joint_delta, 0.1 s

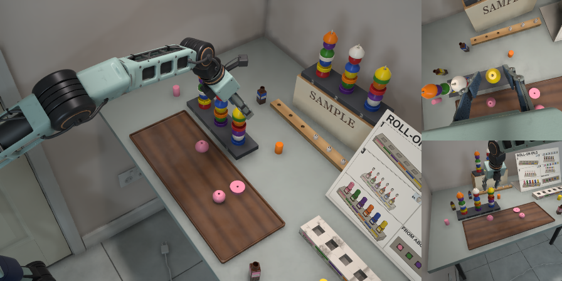R joints 16 62 33 53 -42 44 21, 830 -33 170, 49 -4 -87, -6 -100 1, 62. Torso joints 374. Camera 197 -749 1091, 39 53 -75, 80 -60 -1

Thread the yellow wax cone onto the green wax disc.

R505469507509513522494500
